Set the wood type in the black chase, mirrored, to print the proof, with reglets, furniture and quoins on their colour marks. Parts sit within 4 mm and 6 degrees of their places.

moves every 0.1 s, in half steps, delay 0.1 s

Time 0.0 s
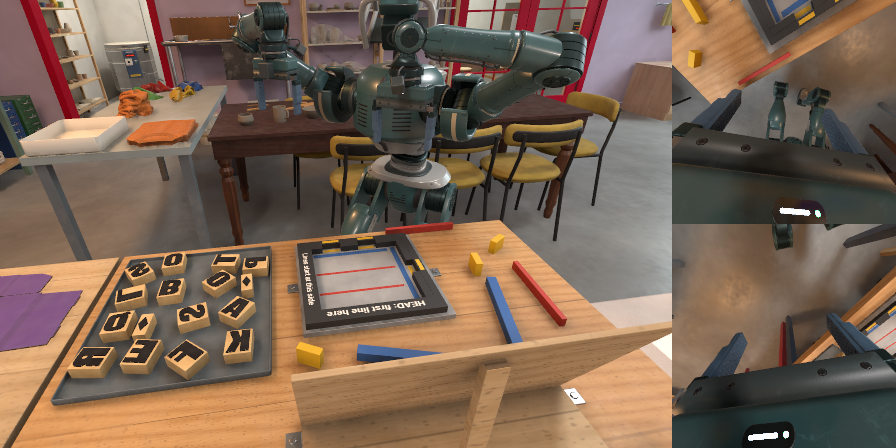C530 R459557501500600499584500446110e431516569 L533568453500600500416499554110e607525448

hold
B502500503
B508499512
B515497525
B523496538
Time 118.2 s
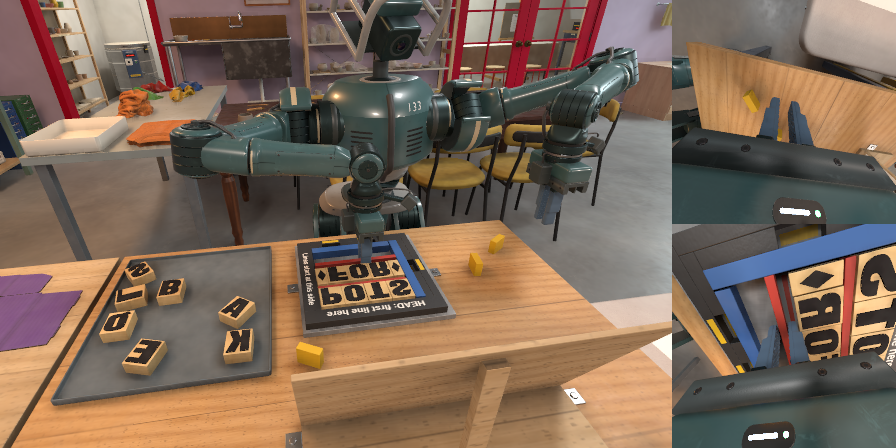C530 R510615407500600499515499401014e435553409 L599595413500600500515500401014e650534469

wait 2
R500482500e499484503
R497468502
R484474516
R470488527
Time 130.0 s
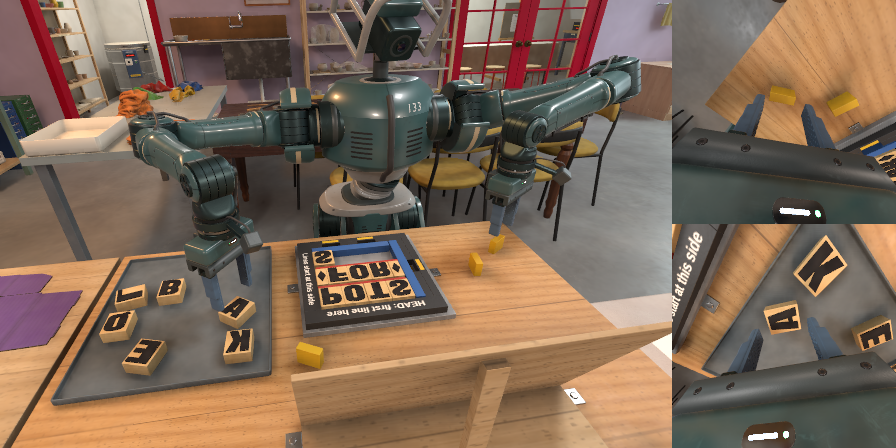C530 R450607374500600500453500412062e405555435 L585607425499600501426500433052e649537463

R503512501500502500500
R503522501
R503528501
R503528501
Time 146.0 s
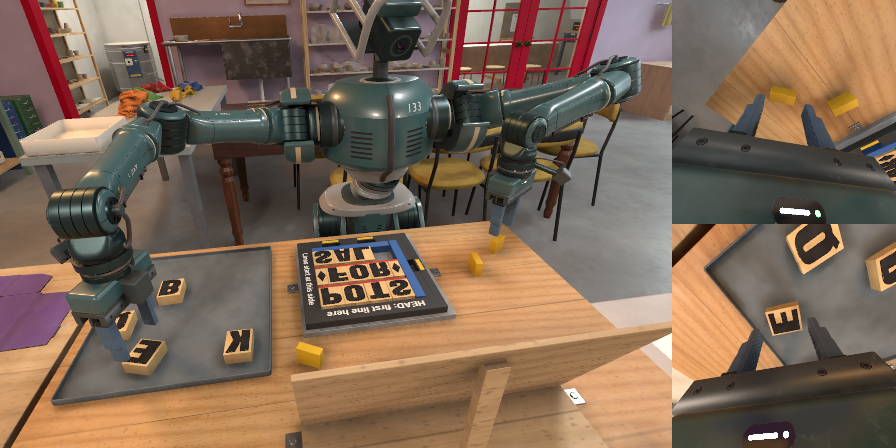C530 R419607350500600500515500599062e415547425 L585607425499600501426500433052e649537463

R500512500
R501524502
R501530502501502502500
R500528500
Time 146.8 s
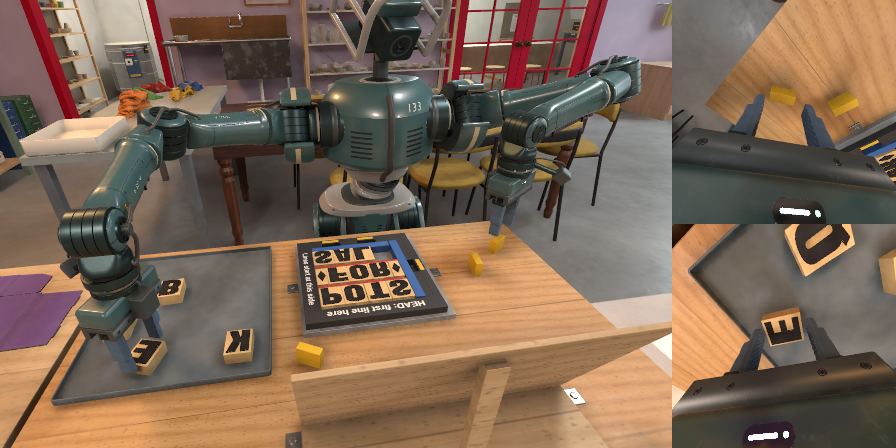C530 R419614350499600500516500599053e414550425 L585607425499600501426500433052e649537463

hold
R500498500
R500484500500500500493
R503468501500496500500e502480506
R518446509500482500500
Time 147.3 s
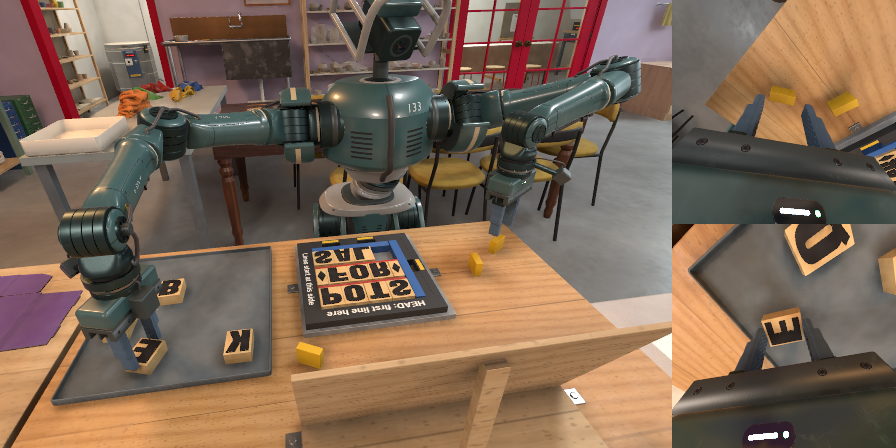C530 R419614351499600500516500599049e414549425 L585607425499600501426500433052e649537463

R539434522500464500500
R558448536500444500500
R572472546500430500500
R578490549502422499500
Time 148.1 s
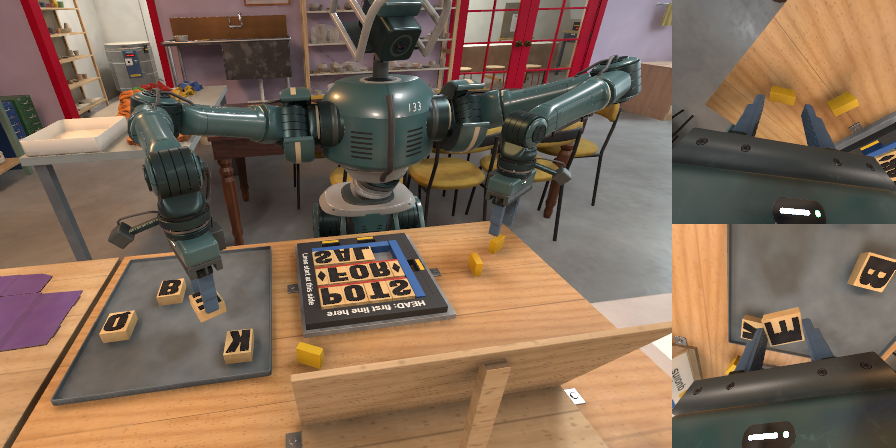C530 R444600365499600500436500577049e410543432 L585607425499600501426500433052e649537463

R581500549501422497500e507492496
R581500549501422497500
R579500550500422500500
R579500550500420500500
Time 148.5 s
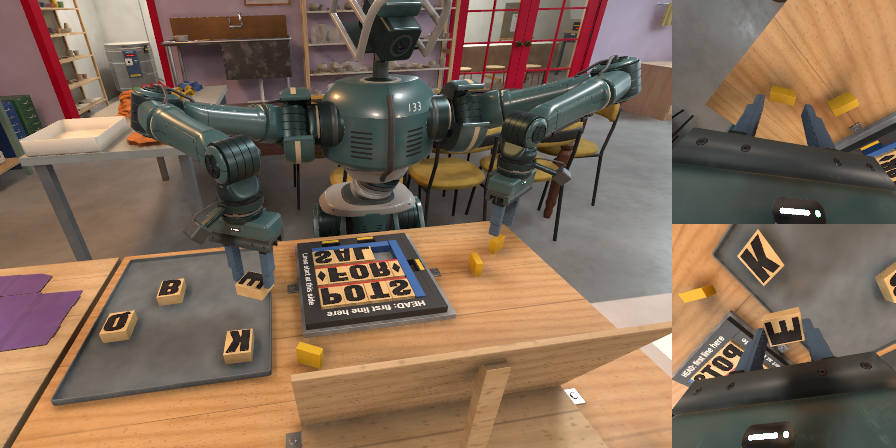C530 R462600376500600500404500528049e411541431 L585607425499600501426500433052e649537463

R580500548502422499500
R580500548502422499500e529484476
R579500550500422500500
R579500550500422500500
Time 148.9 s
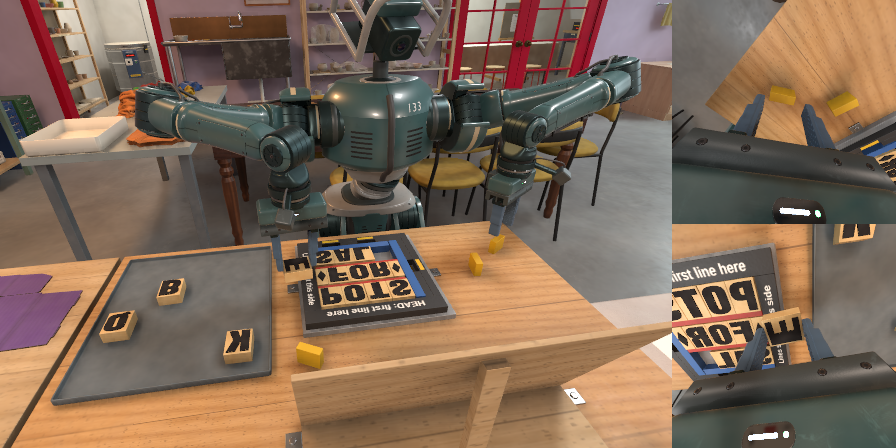C530 R477600386499600500403499476049e416539426 L585607425499600501426500433052e649537463

R578500549502422499500
R578500549502422499500
R578500549501422497500e555486468
R578500549499422498500
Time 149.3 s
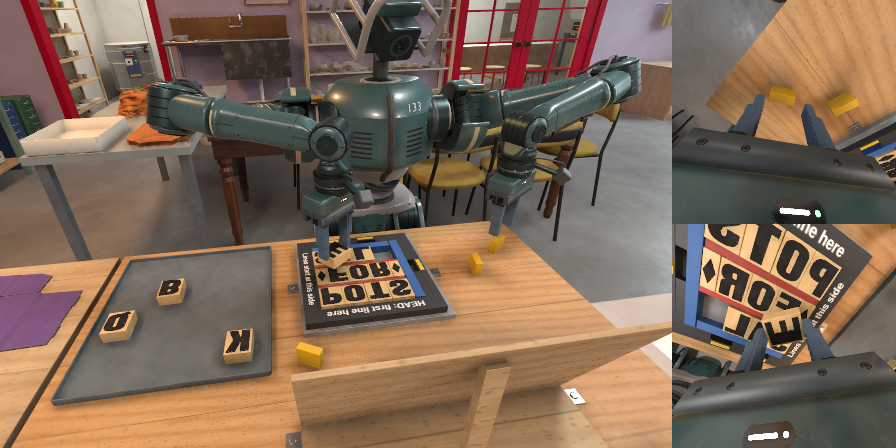C530 R497600398499600500439499421049e426537419 L585607425499600501426500433052e649537463

R580500548499422498500
R574508547502426499500
R565516540502436499500
R544520526500458500500
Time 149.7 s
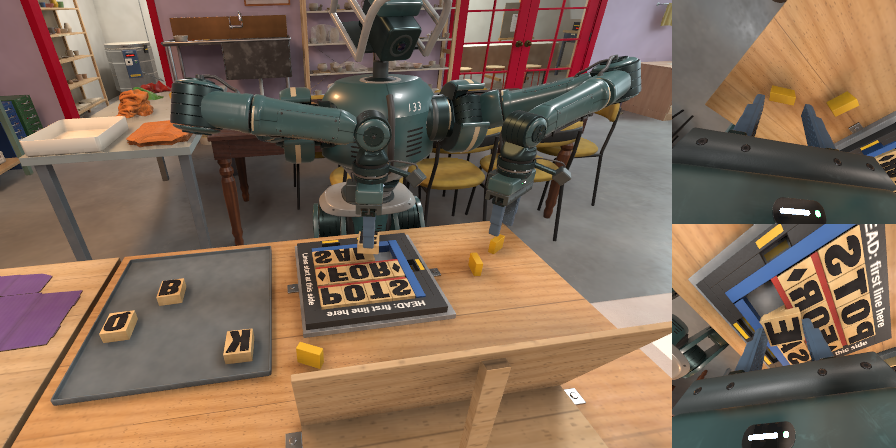C530 R512600407500600499487499401049e440535412 L585607425499600501426500433052e649537463

R521520513500478500500
R507512503
R501504502501498497500
hold
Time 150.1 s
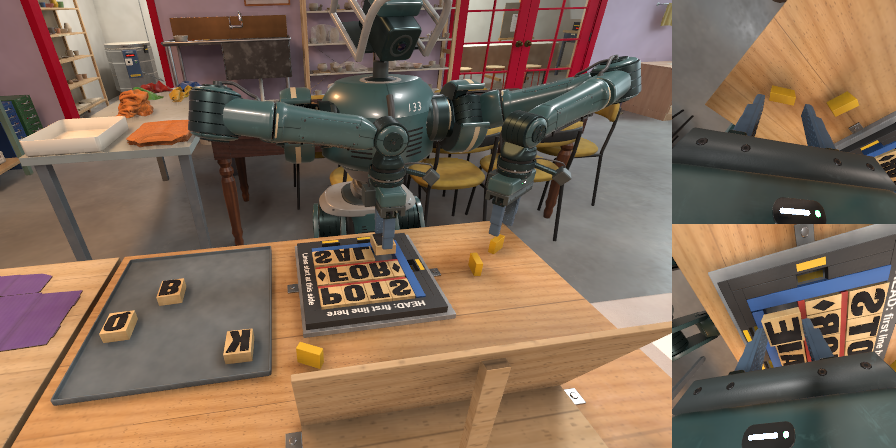C530 R520604412499600499515499401049e447537409 L585607425499600501426500433052e649537463

R500500500500500500500
hold
hold
R500504500
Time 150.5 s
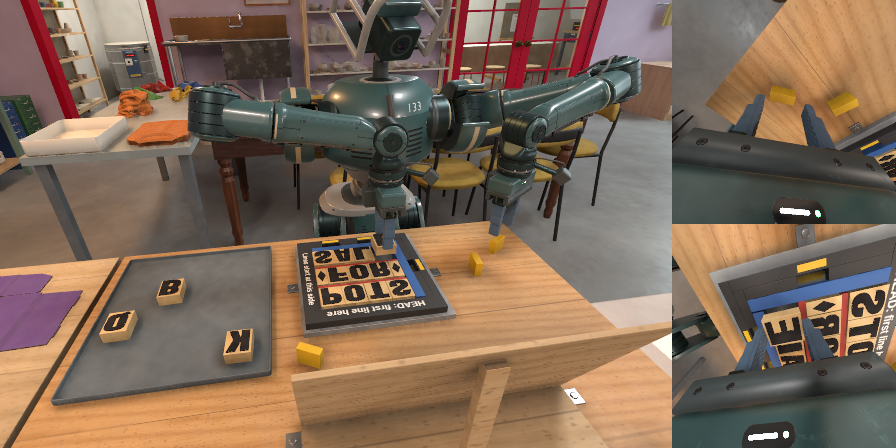C530 R521605412500600499515499401049e446538409 L585607425499600501426500433052e649537463

R502512499498502501500
R502520499
R501526502
R499526503
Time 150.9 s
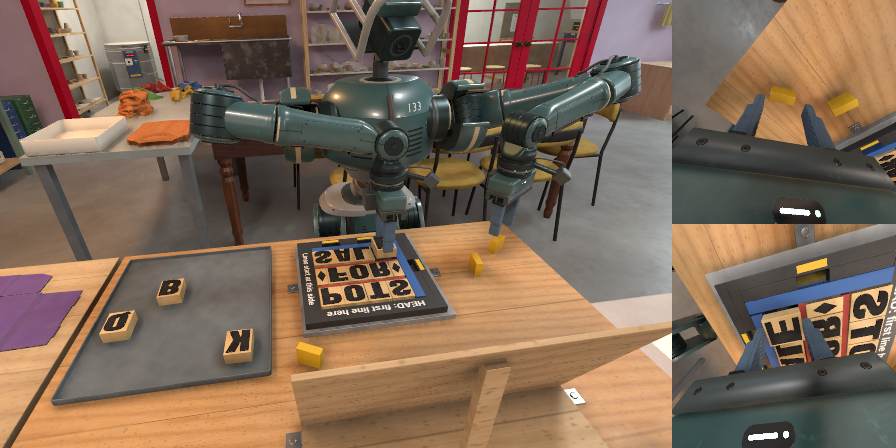C530 R521606412500600499514499401049e447538408 L585607425499600501426500433052e649537463

R498520501e503504498
R500512500e502500499
R500508500500500500510e500498500
R500504500502500499503e500502500
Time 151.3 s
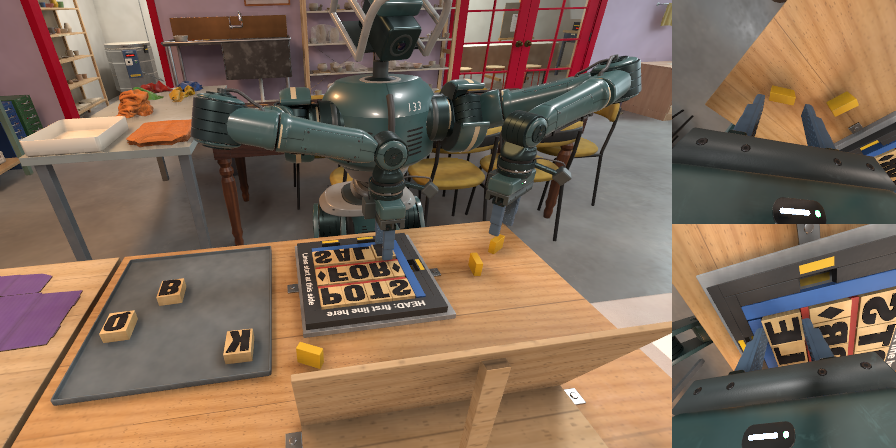C530 R521611412500600499514499401049e448540408 L585607425499600501426500433052e649537463

hold
R501500497
hold
hold
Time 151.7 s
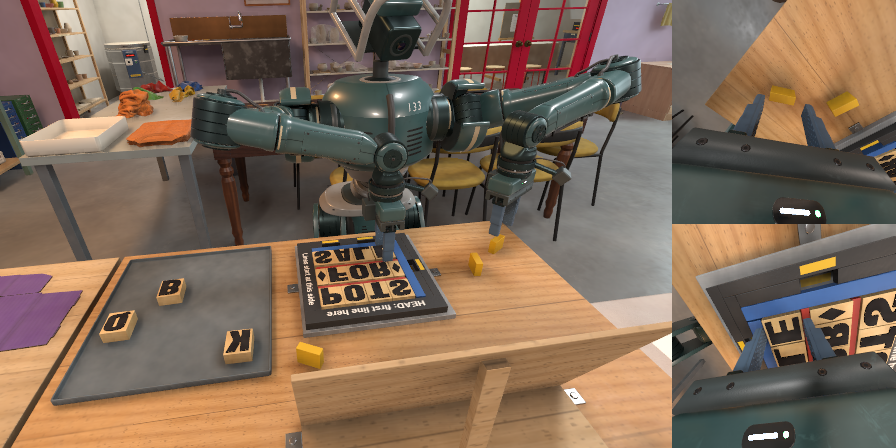C530 R521612412500600499514499401052e448540408 L585607425499600501426500433052e649537463

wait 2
R500486500
R498468497498498501500
R486452476498490501500
R473448453500478500500
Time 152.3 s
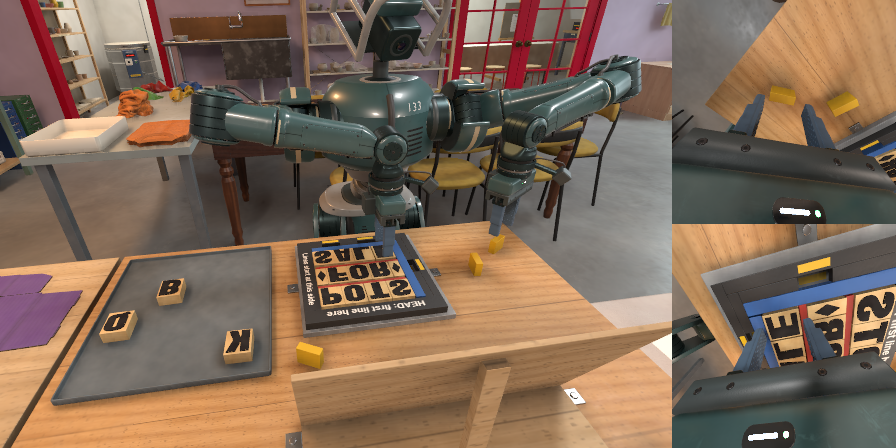C530 R520607412500600499516499401052e447539408 L585607425499600501426500433052e649537463

R465462437502470499500
R462482429500466500500
R460494426500464500500
R457498425500464500500
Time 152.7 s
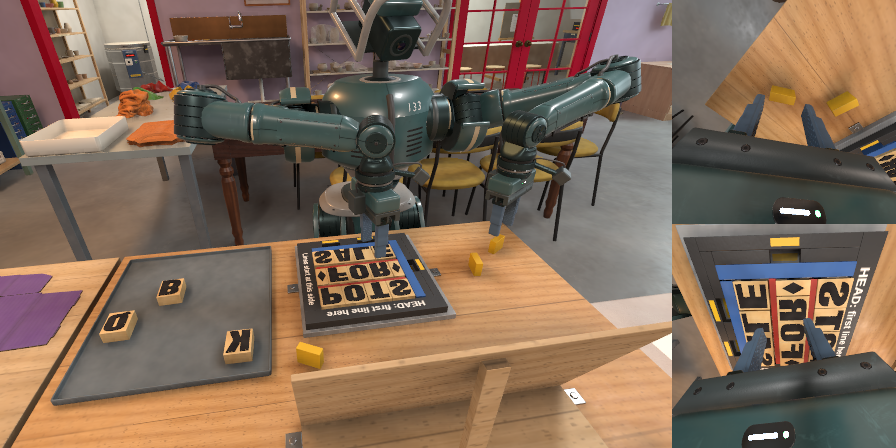C530 R512600397500600499538499407052e439539411 L585607425499600501426500433052e649537463

R457500425500464500500
R457502425498462501500
R457502425498462501500e492506503
R459500424498464501500
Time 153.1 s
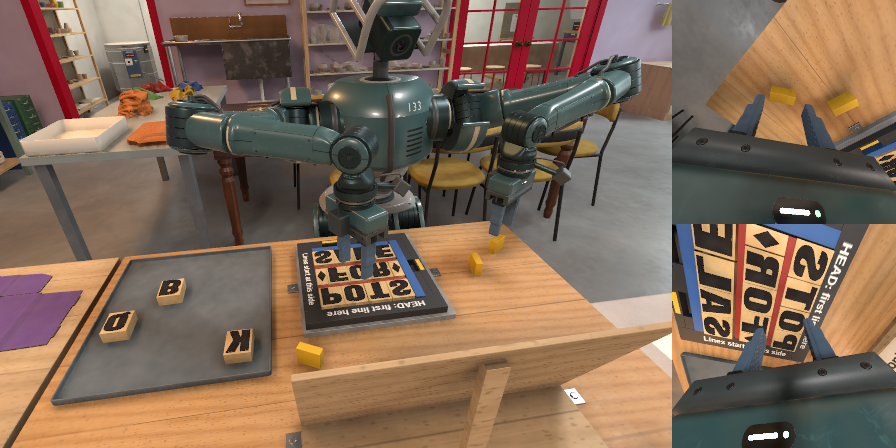C530 R503600381500600500562500421052e435543412 L585607425499600501426500433052e649537463

R459498424498464501500
R457500425500462500500
R457502425500462500500
R458504427498464501500
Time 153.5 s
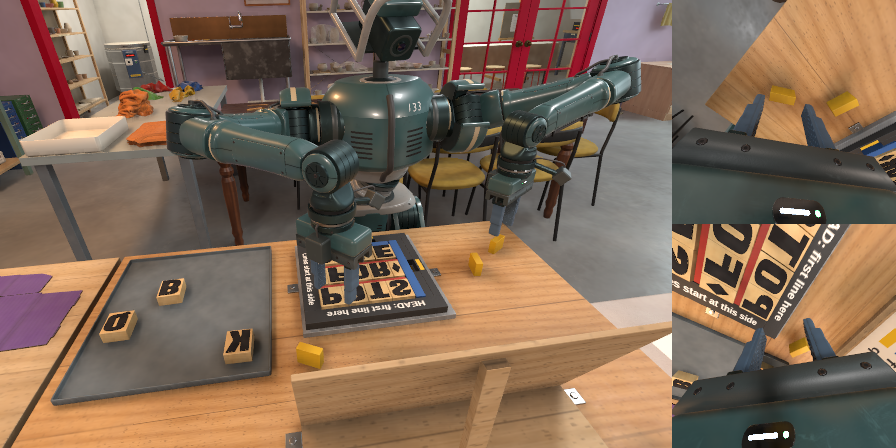C530 R495600367500600500578500438052e434545411 L585607425499600501426500433052e649537463

R459510428498466501500
R464516435498468501500
R476522456498478501500
R488522479499488498500
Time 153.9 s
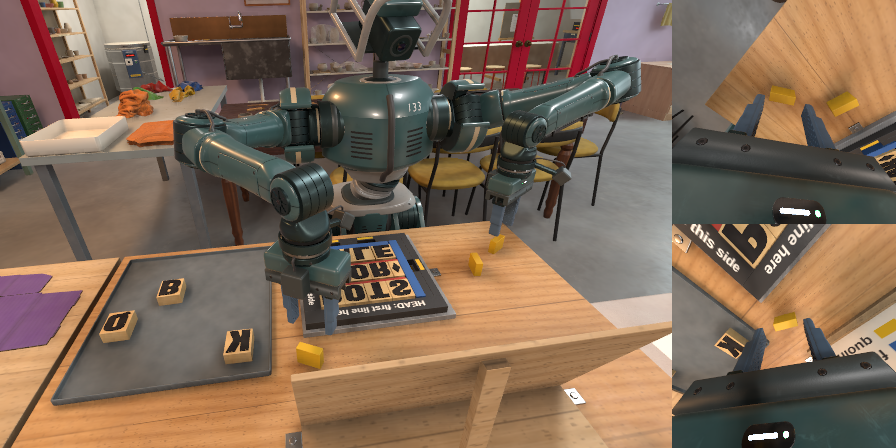C530 R485603350499600500592500462052e438549409 L585607425499600501426500433052e649537463

R498514494
R499504498
hold
hold
R500512500
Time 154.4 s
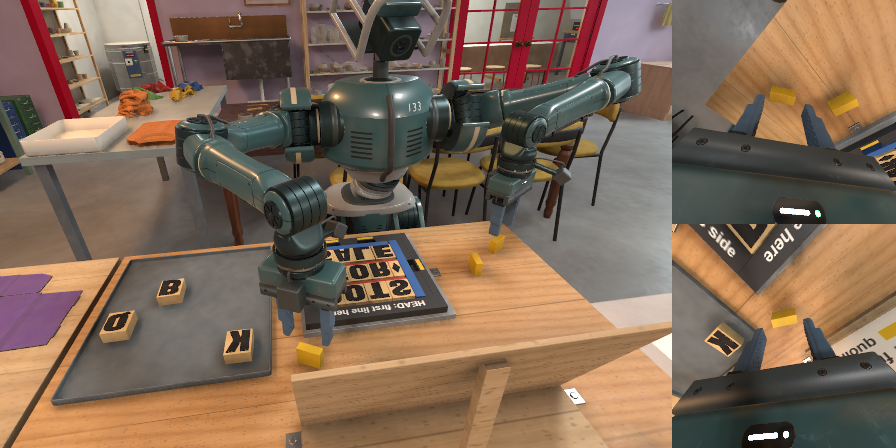C530 R484605349500600500594500465052e438551409 L585607425499600501426500433052e649537463

R501524502
R501532502
R500530500
R500524500
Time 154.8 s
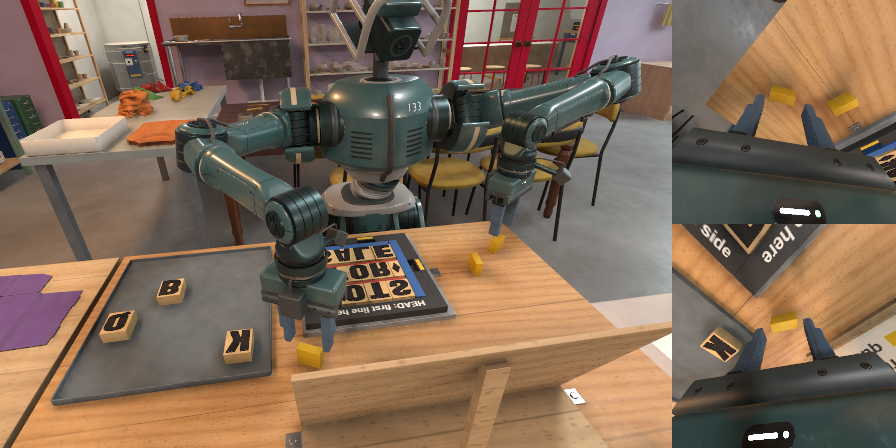C530 R484610349500600500594500465052e438552408 L585607425499600501426500433052e649537463

R500514500
hold
hold
R501500502500500500479
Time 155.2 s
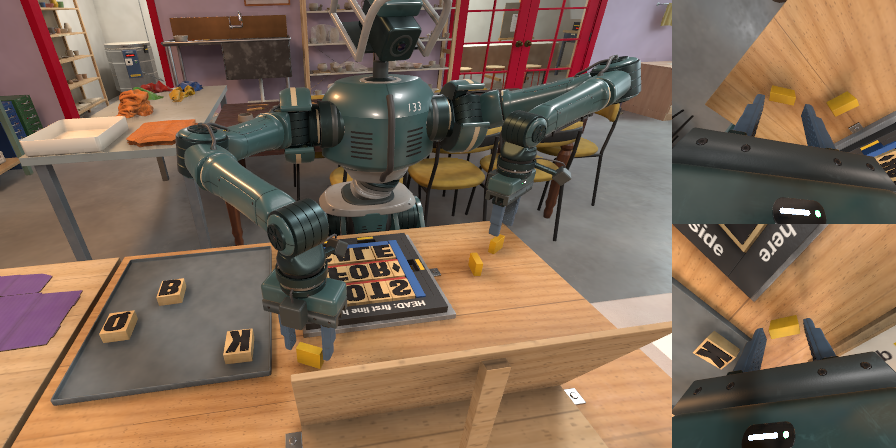C530 R484613349500600500594500465052e438554408 L585607425499600501426500433052e649537463

hold
R500500500
hold
hold
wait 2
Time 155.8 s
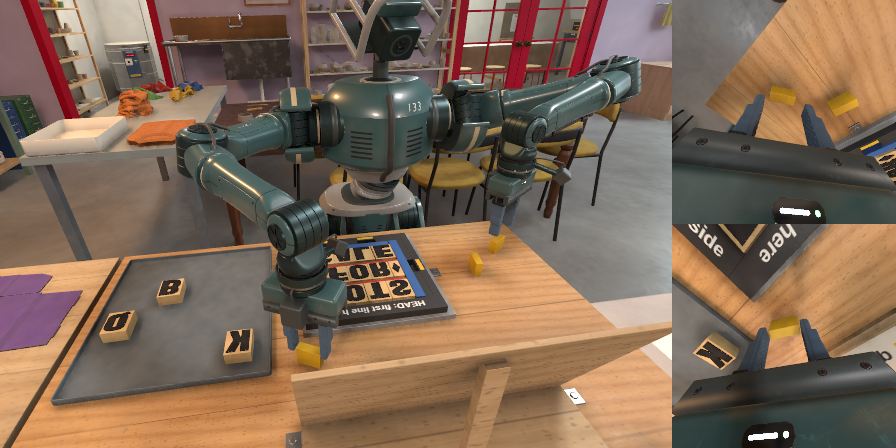C530 R484613349500600500593500465043e438554408 L585607425499600501426500433052e649537463

hold
R500498500
R500484500500500500490
R501468502
R502448521500496500500
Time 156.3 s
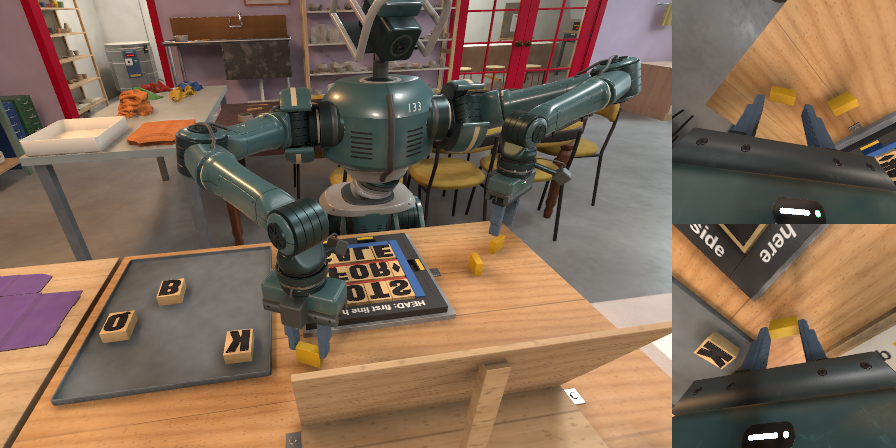C530 R484612349500600500594500465039e438553408 L585607425499600501426500433052e649537463

R506438544501492502500e476462518
R507450572501486502500
R510474594500482500500
R511490603500480500500
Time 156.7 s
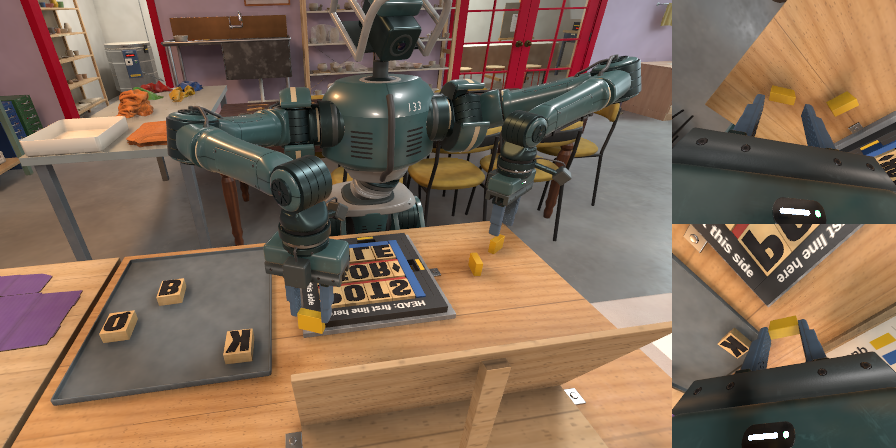C530 R486601358500600499596500470039e433547412 L585607425499600501426500433052e649537463

R511496606502478499500
R512500605503478501500
R512502605503480501500e471494524
R512502605502480499500e475490524
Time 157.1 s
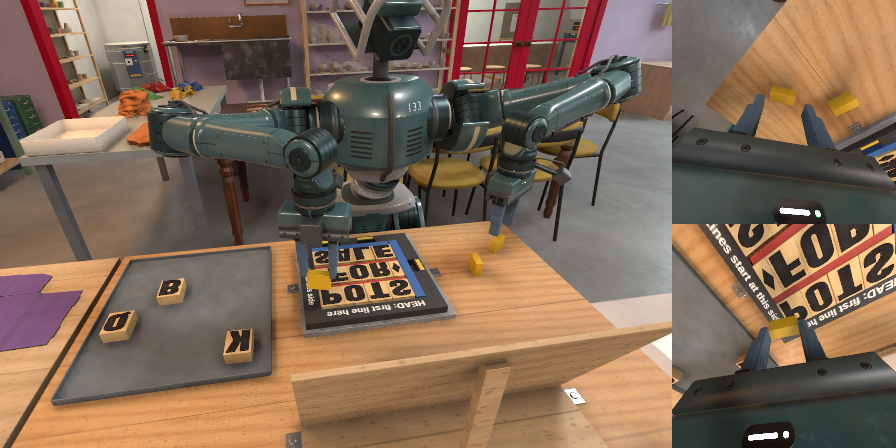C530 R488599381500600499599500486039e423546418 L585607425499600501426500433052e649537463

R511500606502478499500e477498520
R511500606501478502500e483498514
R511504603501480502500e489496509
R513510595502482499500e496496505
